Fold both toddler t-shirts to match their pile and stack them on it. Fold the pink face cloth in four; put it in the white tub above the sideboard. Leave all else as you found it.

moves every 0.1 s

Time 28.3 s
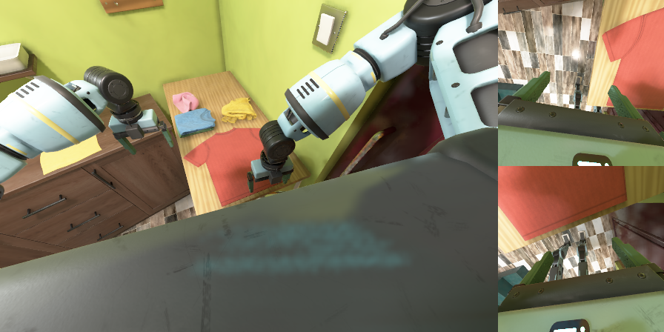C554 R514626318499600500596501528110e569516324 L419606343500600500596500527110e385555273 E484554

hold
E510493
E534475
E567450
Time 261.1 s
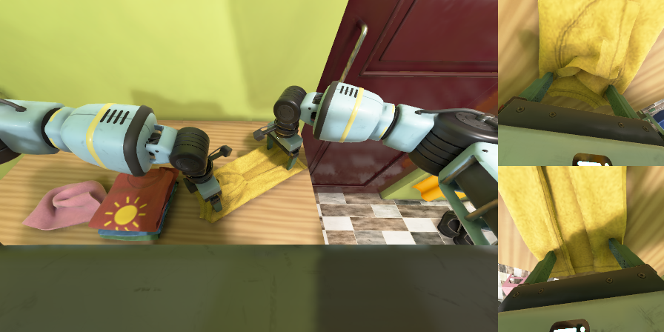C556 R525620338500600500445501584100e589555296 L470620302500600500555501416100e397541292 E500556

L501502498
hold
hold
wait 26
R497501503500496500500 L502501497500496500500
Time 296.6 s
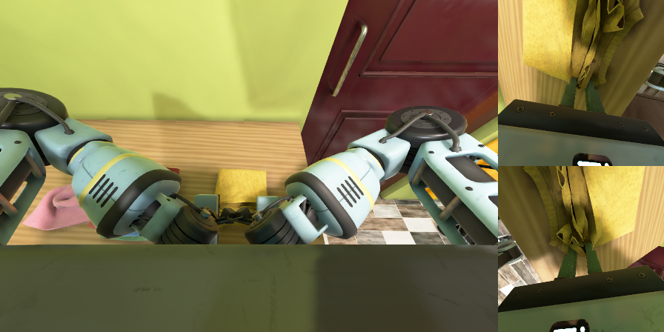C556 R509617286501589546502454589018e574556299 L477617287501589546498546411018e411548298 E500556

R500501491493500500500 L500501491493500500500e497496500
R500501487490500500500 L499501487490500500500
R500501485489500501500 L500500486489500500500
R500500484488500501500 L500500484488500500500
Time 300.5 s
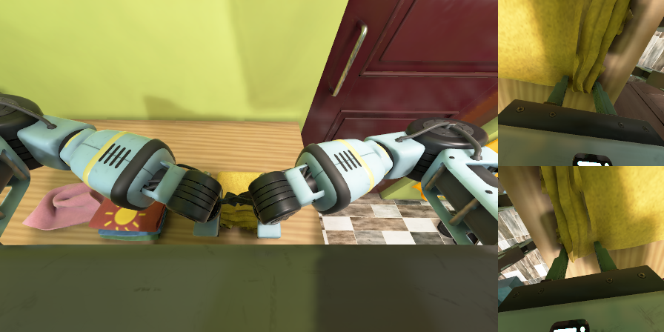C556 R509620283500599513502487599048e584560297 L477620284500599513498513401046e404548295 E500556

hold
hold
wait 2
R500500500500500500490 L500501499501500500490
R500500500502500500490 L500501499502500500490
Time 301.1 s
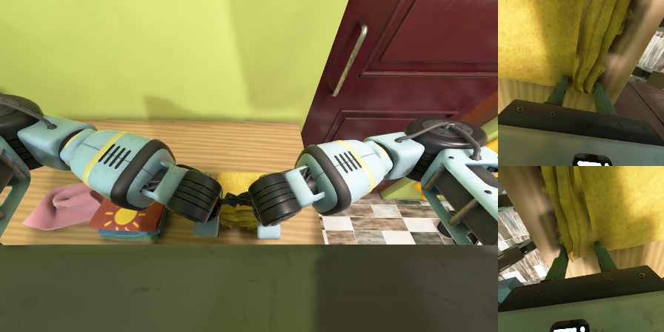C556 R509620283500599514502486599047e583560297 L477620284500599514498514401040e404548295 E500556

R500501500503500500490 L500501499502500500493
R500501499502500500495 L500501499502500500500
hold
R500501500
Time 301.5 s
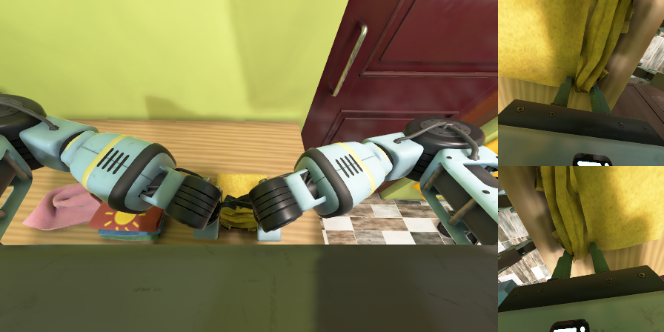C556 R509620283500599517502483599033e583560297 L477620284501598518498518402033e405548296 E500556

hold
hold
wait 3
R500500500502500500490 L500501499501500500490
R500500500503500500500 L500500499502500500500
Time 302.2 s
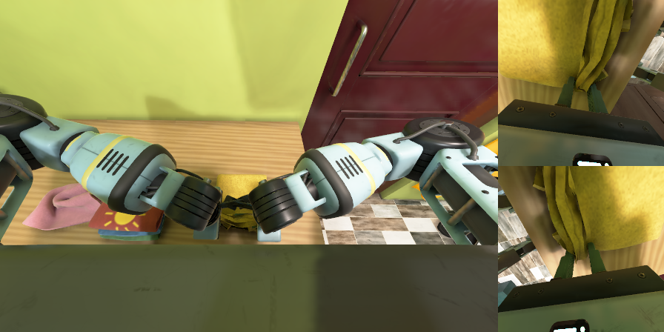C556 R509620283500598519502481598023e583560297 L477620284501598519498519402024e405548296 E500556

R500500500503500500495 L500500499503500500497
R500501500503500499500e496497502 L500501500503500500500
L500501500502500500500
R500500500501500500500
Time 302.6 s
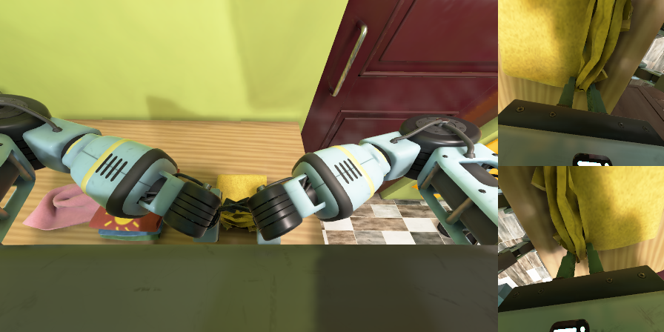C556 R509620283501598522502478597022e581559297 L477620284501597523498523403022e406548296 E500556

hold
hold
hold
R499501500500500500490 L500501500500500500490
R500501500500500500490 L500501500500500500490
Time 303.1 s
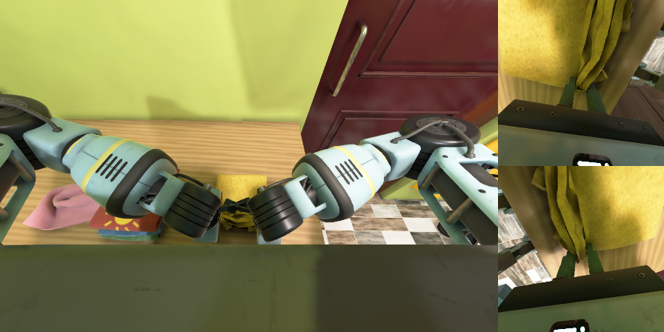C556 R509620283500597523502477597015e581559297 L477620284501597523498523403015e406548296 E500556

R500501500500500500490 L500501500500500500490
R500501500499500500494 L499501500500500500493
R500501500499500500494 L499501499500500500494
L500502499499500501500
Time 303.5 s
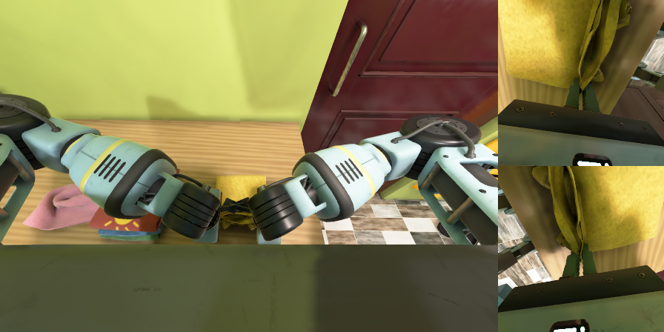C556 R509620283500598522503478597008e581559297 L477620284501597523498523403008e406548296 E500556

hold
hold
L499502500
hold
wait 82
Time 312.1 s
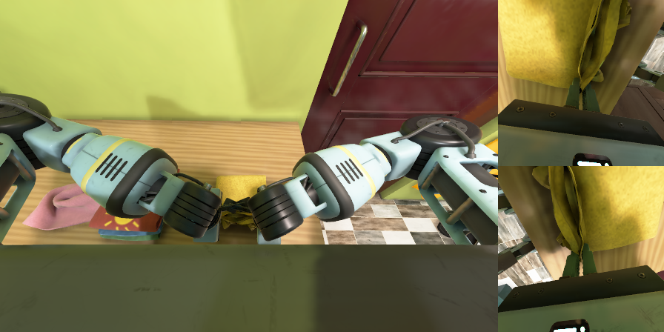C556 R509620283500598522503478597008e581559297 L477620284500597523498523403008e406548296 E500556

R500495502 L499496501499500500500
R500488503499499499500 L499489502498500500500
R500483504498500500500 L499483503498500500500
R500481504497500500500 L500480504498500500500
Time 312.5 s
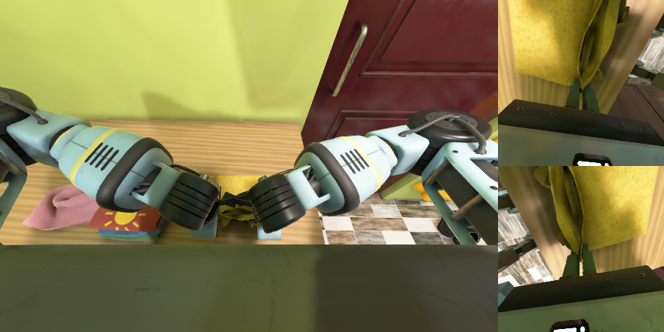C556 R509615284500598520502480598007e582557298 L477615285501598521498521402007e405545296 E500556

R500478505497500500500 L500479505497500500500e496480499
R500477507497500500500 L500477507497500500500e496480498
R500476509497500500500 L500476509496500500500
R500475510497500500500 L500475510496500500500
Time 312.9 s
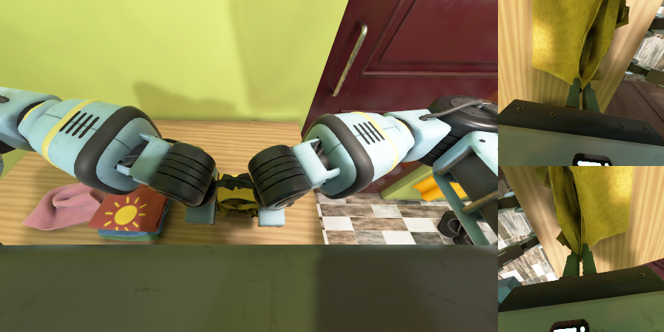C556 R509604287500599516502484599007e584551298 L477604288501599516498516401007e402537295 E500556

R500475510496500500500 L501475510496500501500
R500473509496500500500 L501472510496500501500
R500472506496500500500 L500472506496500500500
R500471504496500500500 L499471504497500500500
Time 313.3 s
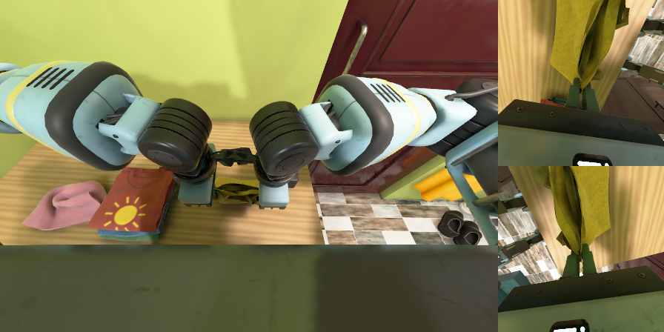C556 R509592290500600510502490600007e585544298 L477592291500600510498510401007e400531293 E500556

R500471503496500500500e500482500 L500471502497500500500
R500471502497500499500e500479500 L500471501496500500500
R500470501497500500500e499481499 L500471502496500500500
R500472500497500500500e499485499 L500472501497500500500
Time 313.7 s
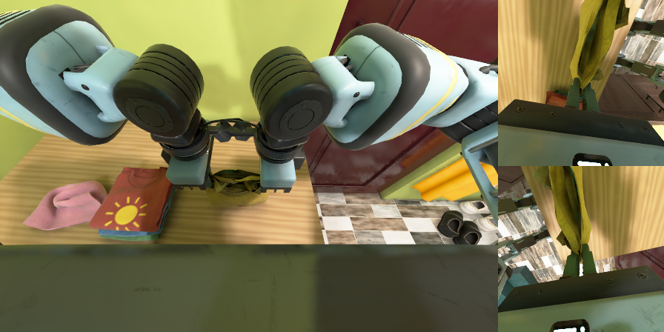C556 R509580291500600505502495600007e585537298 L477580292500600505498505400007e400525292 E500556

R500475498497500500500e499488500 L500474498497500500500
R500476496498500500500e499480498 L500476495e501487496
R500478493498500500500e500475496 L500478493498500501500e501485496
R500479491498500500500e499477496 L500479491498500500500
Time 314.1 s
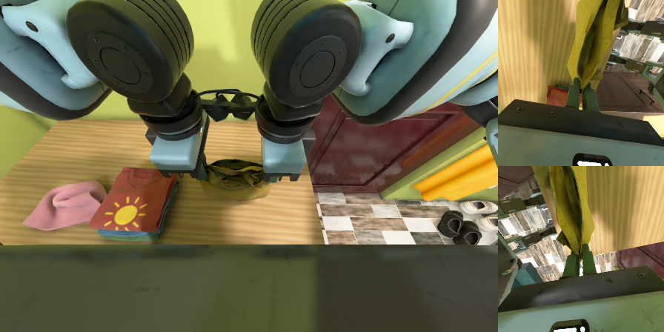C556 R509569289500600502502498600007e585528297 L477569290500600502498502400007e400519290 E500556

R500484489 L500484489498500500500
R499486490498500500500 L500486490
R500492494 L500492494
L500497498499500500500
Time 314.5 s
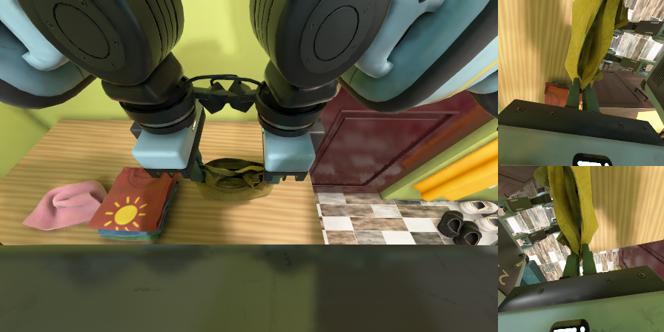C556 R509564285500600500502500600007e585524297 L477564286500600501498501400007e400515289 E500556

hold
hold
hold
hold
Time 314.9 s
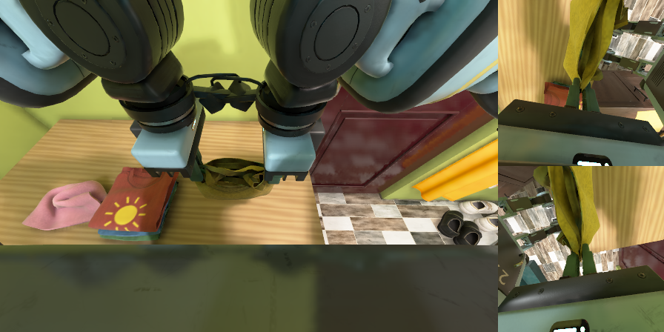C556 R509564285500600500502500600007e585524297 L477564286500600500498500400007e400515289 E500556

hold
hold
hold
hold
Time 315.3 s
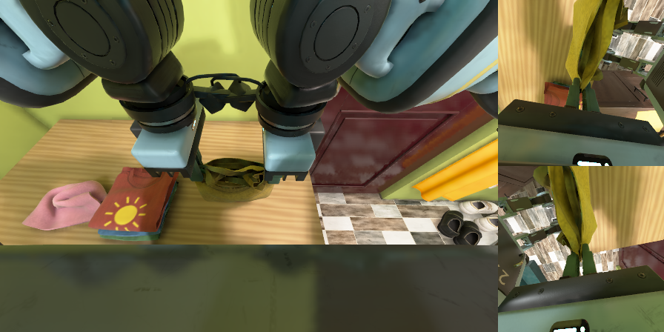C556 R509564285500600499502501600007e585524297 L477564286500600500498500400007e400515289 E500556

hold
hold
hold
hold
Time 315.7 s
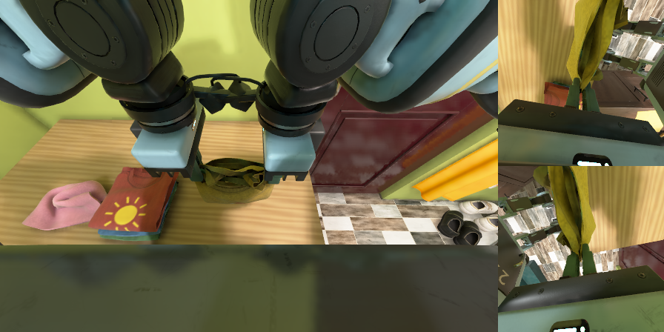C556 R509564285500600499502501600007e585524297 L477564286500600500498500400007e400515289 E500556

hold
hold
hold
hold
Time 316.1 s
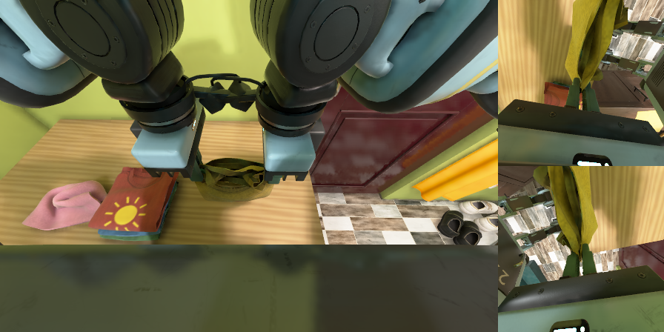C556 R509564285500600499502501600007e585524297 L477564286500600500498500400007e400515289 E500556

hold
hold
B500501501
B500505511
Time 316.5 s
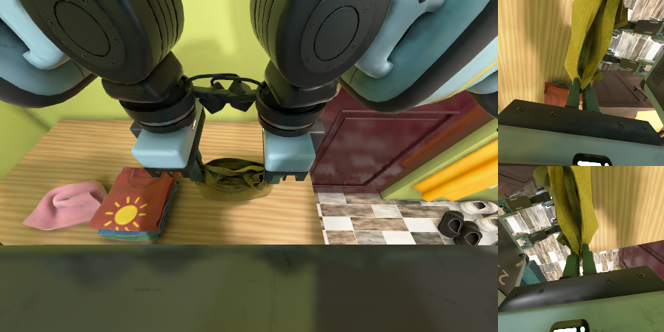C556 R509564285500600499502501600007e585524296 L477564286500600500498500400007e400515289 E500556

B501512528
B501520545
B501526555
B501527557
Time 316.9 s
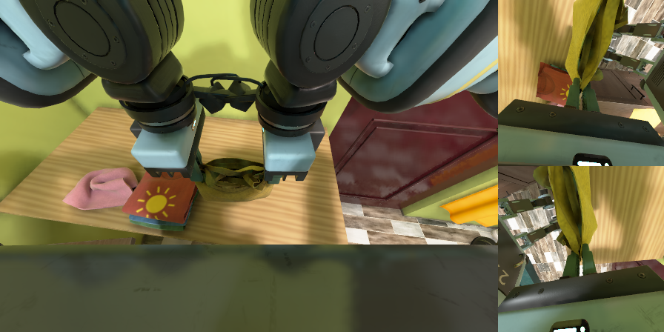C556 R509565285500600499502501600007e588524294 L477564286500600500498500400007e403515291 E500556

B501523549
B501515534
B500506514
hold
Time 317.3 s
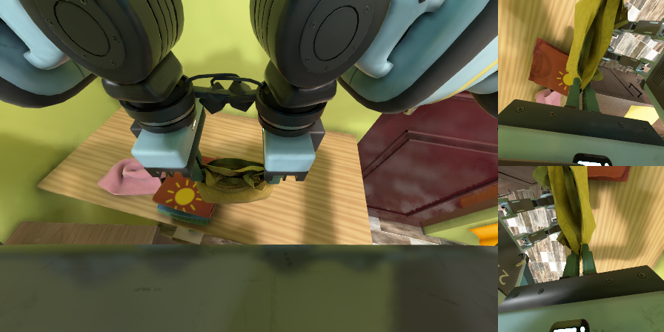C556 R509564285500600499502501600007e585524297 L477564286500600500498500400007e400515289 E500556

hold
hold
hold
hold
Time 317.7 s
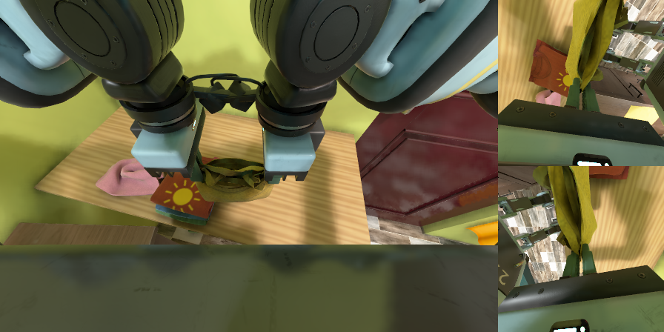C556 R509564285500600499502501600007e585524296 L477564286500600500498500400007e400515289 E500556

hold
hold
R494500499500501500500 L494500499500501500500
R487500497 L487500499
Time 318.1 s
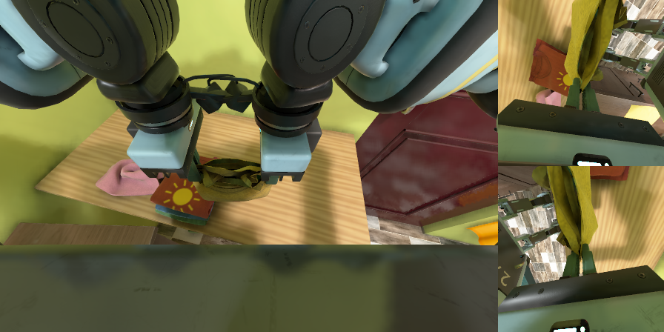C556 R507565285500600499503501600007e583524297 L475564286500600500497500400007e399516289 E500556

R483500496500502500500 L482500498499502500500
R482500496500502500500 L481500497499502500500
R480500496499502500500 L480500498499502500500
R479500496499502500500 L480500498499502500500
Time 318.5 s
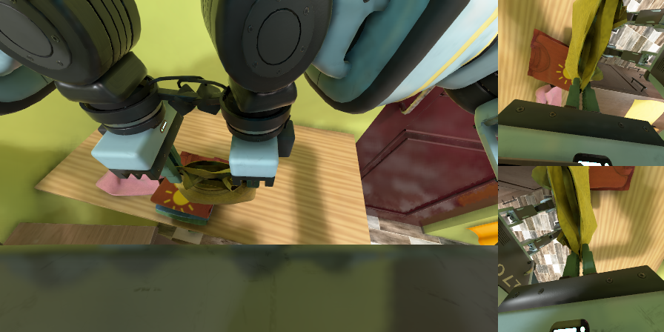C556 R499565283500600499506502600007e575523298 L467564285500600499494499400007e391518285 E500556

R478500496500503500500 L478500498499503501500
R478500495500503500500 L477500498500503501500
R477500495499503500500 L477501498500503500500
R477501496499503501500 L477501499499503500500e479505483
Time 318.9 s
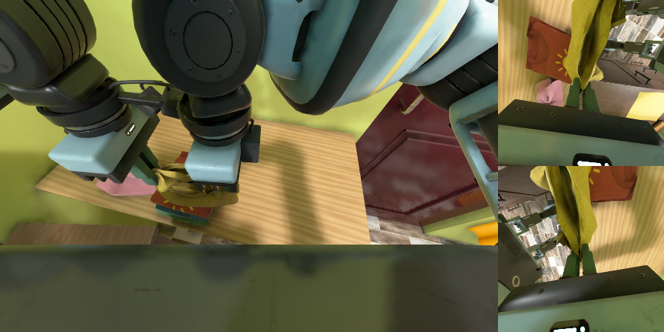C556 R489565281500600498510502599007e565521299 L457565284500600499489499401007e382521279 E500556

R477501496500504501500 L477500499499503501500
R479500496500504500500 L479500499499504501500
R479500496500503500500 L480501500499504500500
R479501497499503500500e481496498 L480501501499503500500
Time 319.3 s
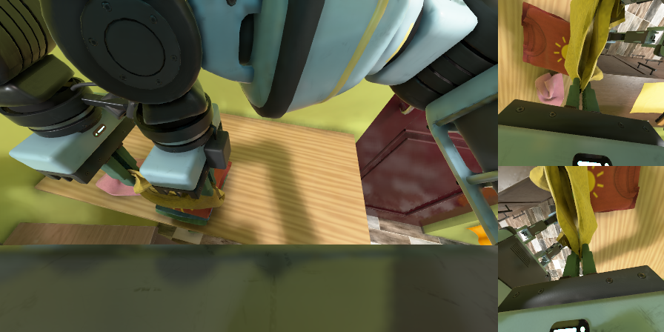C556 R480565279500600497515503599007e556521299 L448565284500600497484497401007e374524272 E500556

R480501497499503500500 L481501501499503500500
R482501497500503501500 L482501501500503500500
R484501497500503501500 L484502501500503501500
R485502498499503500500 L485502501499503501500
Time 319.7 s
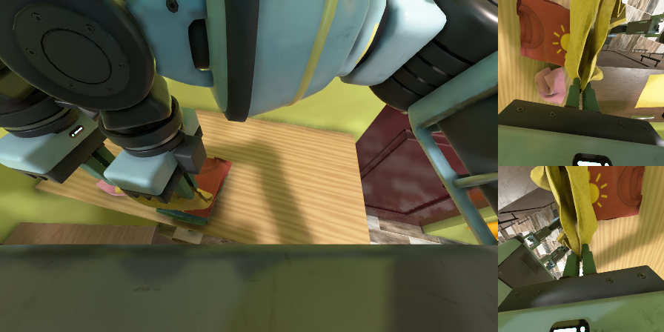C556 R472566278499600497520504598007e549520298 L441566285499600497479497402007e369527266 E500556

R486506498499502500500 L487506501
R488510498499502500500 L489510501499502500500
R490511499499502501500 L491511501499502500500
R492510499499502501500 L493510501499502500500
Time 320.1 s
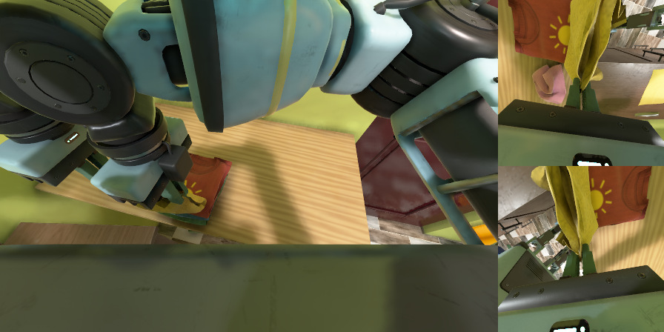C556 R467570278499600495523505597007e544522297 L436570285499600495477495403007e366530262 E500556

R496507499 L496506501
L498502500
R500500500 L500500500
hold
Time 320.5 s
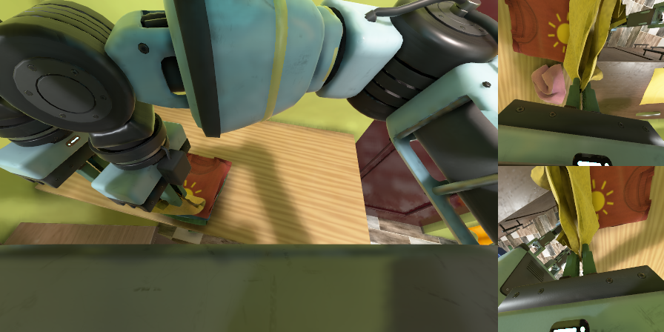C556 R467571277498600495524505597007e543523297 L435571286499600495476495403007e365531261 E500556

hold
hold
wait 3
R501505498 L501505498499500500500
R502509496499500500500 L502509496
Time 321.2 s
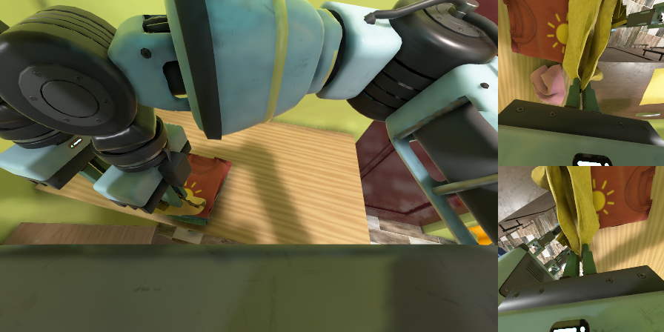C556 R467572277498600495524506597007e543523297 L436572285499600494476494403007e365531261 E500556

R502509497498500500500 L501509498498500501500
R501507500497500500500 L501507501497500501500
R501506505497500501500 L502505505497500501500
R503504509497500501500 L502504509497500501500
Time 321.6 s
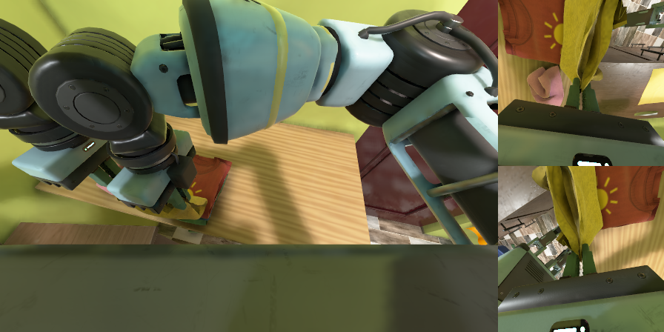C556 R467575278498600491524509597007e544527298 L436575286498600491477491403007e366532263 E500556

R504503514496500501500 L503503514497501501500
R504502517496500501500 L505503518496501501500e509498514
R505502520496500501500e511505503 L505503520496500501500
R505503520496500501500e509503502 L505503520496500501500
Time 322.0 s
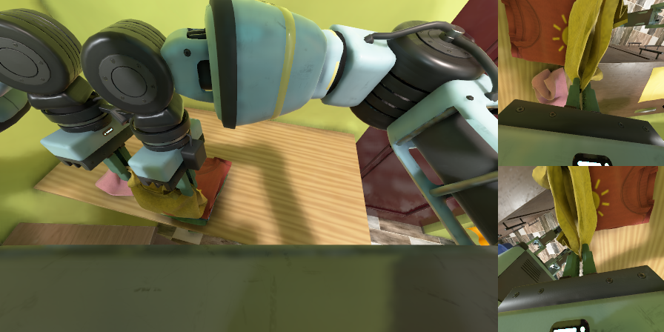C556 R469576285496599485523515596007e548529299 L438576293496599485476485404007e370532268 E500556

R505504519496500501500 L505504519496500501500
R504505517495500501500 L504505518496500501500
R504507516495500501500 L503507517495500501500
R504508517495500501500 L504508516495500501500
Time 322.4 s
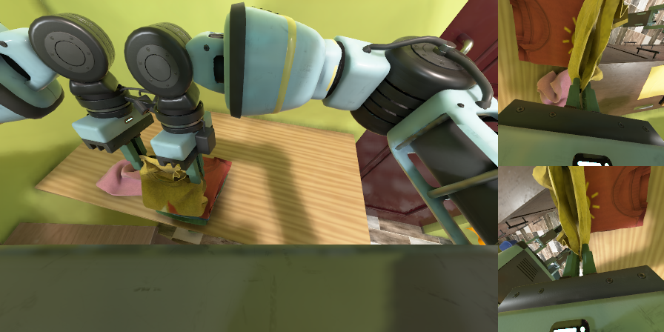C556 R471578293495597478523522595007e551533300 L440579301495597478477477405007e375533275 E500556

R504509516495500501500 L504509516495500502500
R504509516495501501500 L504510516495500502500
R504510515495501502500 L504510515495500501500
R504511514494500502500 L503510514495500501500
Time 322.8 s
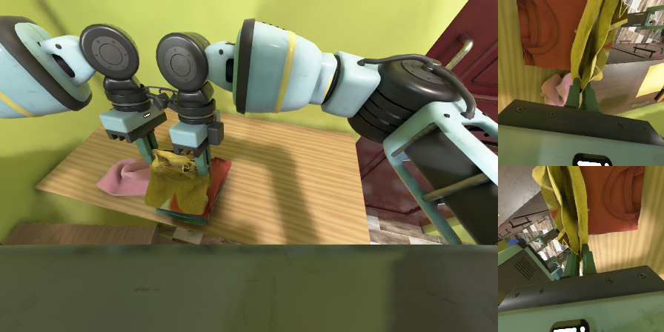C556 R473582299493596472523529593007e553538301 L442582307493596471477471407007e381535281 E500556

R503511513494500501500 L503510513494500501500e513498511
R503511513494500501500 L503511513494500502500e516493512
R503511512495500502500 L503511513495500502500e515497511
R503511512495500502500 L503512512495500501500
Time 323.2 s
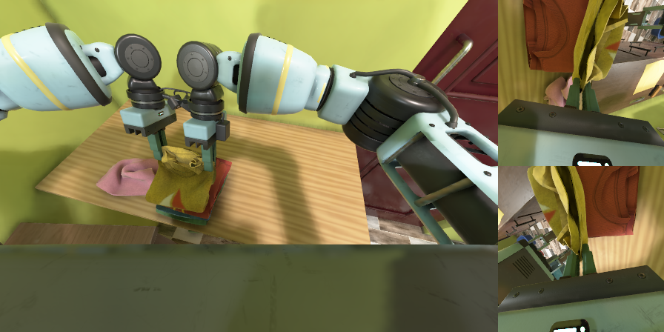C556 R474588305490592463522539590007e553543301 L443588314491592462478461411007e387534286 E500556

R503513511494500501500 L503513510494500501500
R502512510494500501500 L502512510494500501500e515500510
R502511508495500501500 L502511509495500502500e515495509
R502511507495500501500 L502510508496500502500e513500508
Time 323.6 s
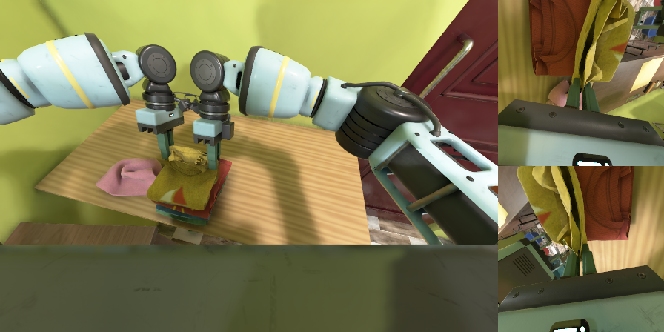C556 R475593309489589455521547586007e552547301 L444593318489588455479453414007e393535290 E500556

R502511507496500501500 L502511506496500501500e511506507
R501511506496500501500 L501511506495500501500e512507507
R501509506496500501500 L501510505496500501500
R501509505495500501500 L501509504496500501500
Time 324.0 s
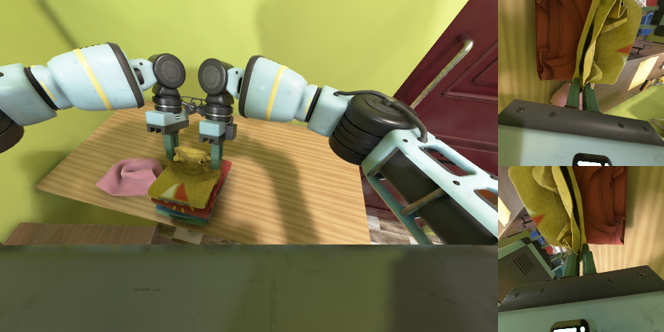C556 R476597312488585449521552583007e550551300 L445597320488585449480448417007e398537293 E500556

R501508504496500501500 L501508504496500501500
R501507503497500501500 L501508504497500501500e510501505
R501504502
R500502500
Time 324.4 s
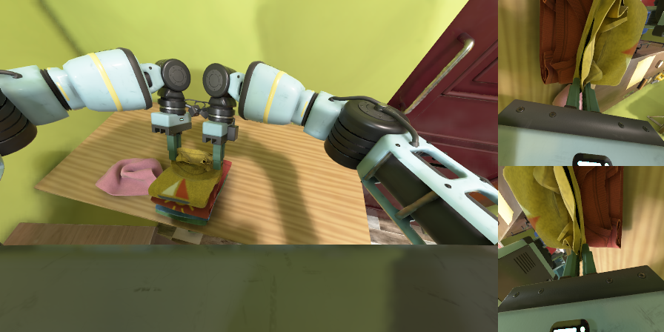C556 R476599313487583446520556581007e548553299 L445599321487583446480445419007e402538294 E500556

hold
hold
L500500500499500500500
hold
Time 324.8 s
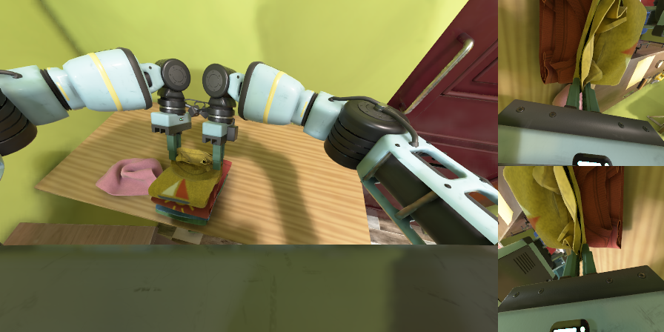C556 R476599313487583446520556581007e548553300 L445599321487583446480444419007e402538294 E500556

hold
hold
hold
hold
R500500500499500500500
hold
R500500500
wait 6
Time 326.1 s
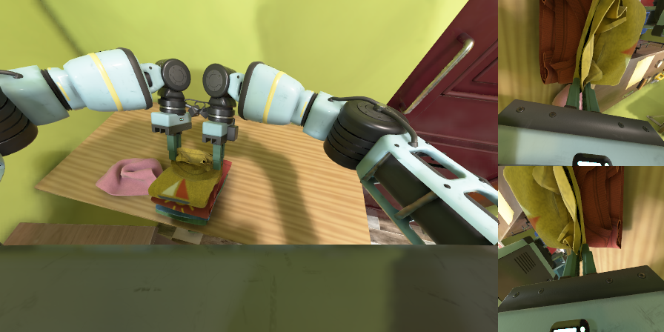C556 R476599313487583446520556580007e548553299 L445599321487583446480444419007e402538295 E500556

R500500500500500500521 L500500500500500500521
hold
hold
hold
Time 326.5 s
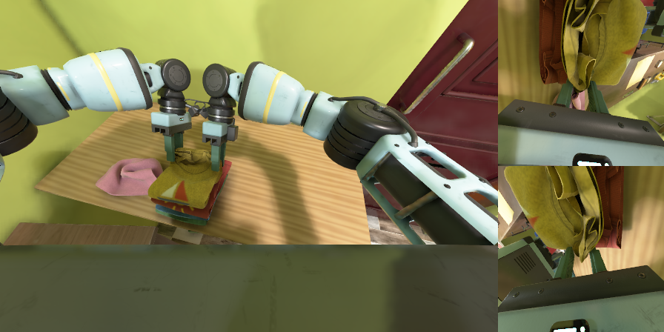C556 R476599313487583446520556580028e548553299 L445599321487583446480444419028e402538295 E500556

hold
hold
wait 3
R500500501501500500500
R501500503503500499500 L501501503503500499500
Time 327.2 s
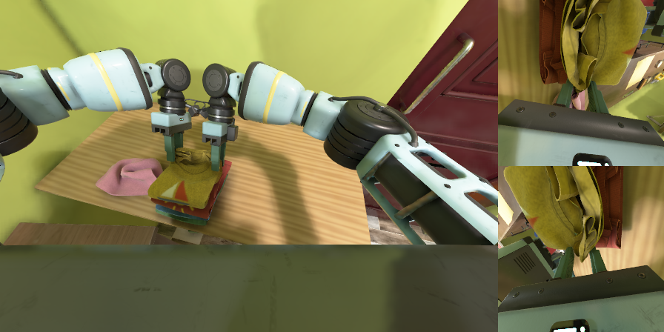C556 R476599313487583446520555581028e548553299 L445599321487583446480444419028e402538295 E500556

R502501506506500499500 L501501506506500499500
R502501508507500498500 L501501508508500498500
R502501509509500498500 L502501509509500498500
R502501510510500498500 L502501510510500498500
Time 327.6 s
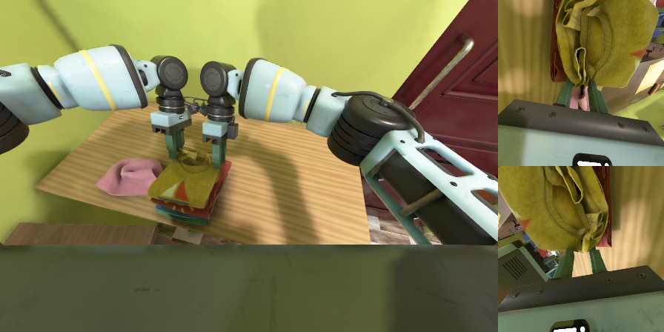C556 R477600316489588455521547586028e549551300 L446600325489589455479454414028e400537294 E500556

R503501512510500497500e503489501 L503502511510500497500
R503501513511500497500e502488501 L503502512511500497500
R503501513512500497500e503490501 L503501513512500497500
R504502514512500497500e503492501 L504500515512500497500
